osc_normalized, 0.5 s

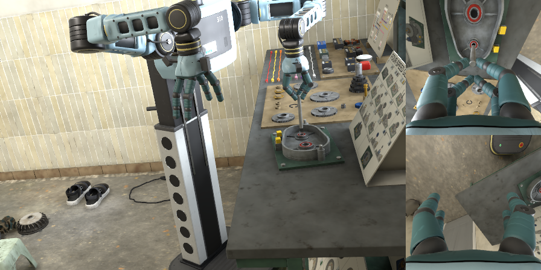R 389 -440 314, 0 0 -100, 0 100 0, 112, tips 19 -66 131, 19 66 131, -19 66 131, -19 -66 131. L 395 50 173, 0 0 -100, -81 -59 0, 7, tips 18 11 130, 19 -12 130, -19 -4 131, -19 7 130. Base. Camera 1123 -1260 677, -62 69 -37, 77 61 -16

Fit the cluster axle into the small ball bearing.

[-0.001, 0.002, 0.001, 0.000, 0.000, 0.000, -1.00, 0.000, 0.000, 0.000, 0.000, 0.000, 0.000, 0.000, 0.000, 0.000, 0.000, 0.000, 0.000, 0.000, 0.002, 0.000, 0.006, -0.004, -0.008, 1.00, 0.000, 0.000, 0.000, 0.000, 0.000, 0.000, 0.000, 0.000, 0.000, 0.000, 0.000, 0.000, 0.000, 0.000, 0.000]
